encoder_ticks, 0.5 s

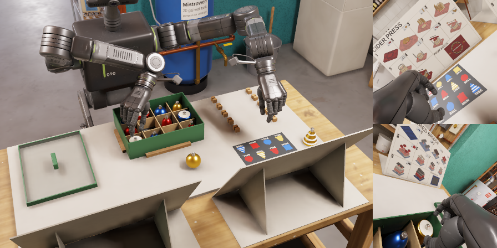R joints 139 4 -114 101 -98 104 -51, 523 -55 965, 24 -23 -94, 67 -67 33, 29, tips 15 17 124, 15 78 125, 6 43 74, -10 40 66, -21 40 59. L joints 133 55 -110 81 93 -61 22, 641 349 988, 6 -1 -100, -99 9 -6, 17, tips 15 -24 124, 15 -70 125, 6 -43 74, -10 -41 66, -21 -39 59. Torso joints 158. Base. Camera 1575 -297 1852, -72 28 -63, 37 93 -1
3633,2098,754,3192,933,3226,1472,29,15,17,124,15,78,125,6,43,74,-10,40,66,-21,40,59,3560,2670,799,2968,3102,1355,2296,17,15,-24,124,15,-70,125,6,-43,74,-10,-41,66,-21,-39,59,158,0,0,2048

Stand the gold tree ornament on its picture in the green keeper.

3634,2100,755,3193,933,3226,1471,28,15,17,124,15,78,125,6,43,75,-10,40,66,-22,40,58,3504,2583,771,2662,3090,1355,2301,17,15,-24,124,15,-69,125,6,-43,74,-10,-41,66,-21,-39,59,158,0,0,2048
